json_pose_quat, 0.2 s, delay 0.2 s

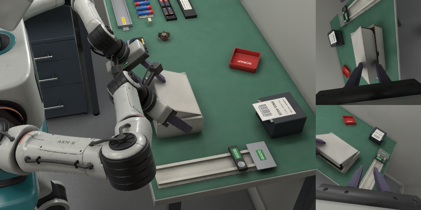R 495 -138 157, 62 6 -79, 31 -94 17, 40. L 494 96 109, 60 -7 -80, -79 8 -60, 45. Base. Camera 179 -897 1061, 22 67 -71, 95 -31 0
{"right": {"position": [0.495, -0.138, 0.157], "rotation": [0.031, 0.928, 0.177, 0.326], "gripper": 0.040}, "left": {"position": [0.494, 0.096, 0.109], "rotation": [0.210, -0.635, 0.705, -0.238], "gripper": 0.045}, "base": [0.000, 0.000, 0.000]}

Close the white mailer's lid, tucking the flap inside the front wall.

{"right": {"position": [0.498, -0.140, 0.159], "rotation": [0.040, 0.923, 0.212, 0.319]}, "left": {"position": [0.495, 0.097, 0.108], "rotation": [0.177, -0.644, 0.718, -0.195], "gripper": 0.044}}
